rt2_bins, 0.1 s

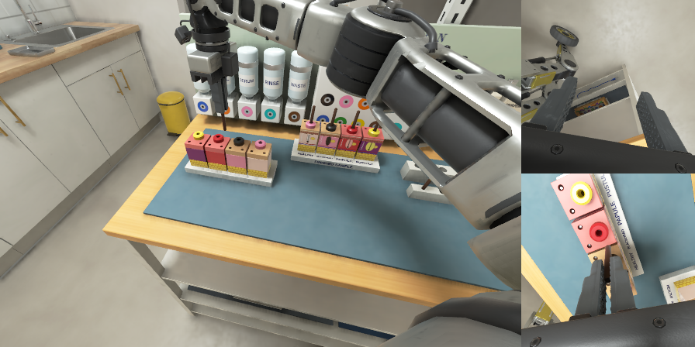R 584 -101 203, 0 0 -100, 74 -67 0, 7. L 199 420 255, 0 0 -100, 95 33 0, 64. Base. Head -20 45. Camera 116 -27 445, 67 -24 -71, -34 -94 0

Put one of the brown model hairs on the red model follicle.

0 128 128 128 128 128 128 255 128 127 128 128 128 128 106 128 128 130 128 128
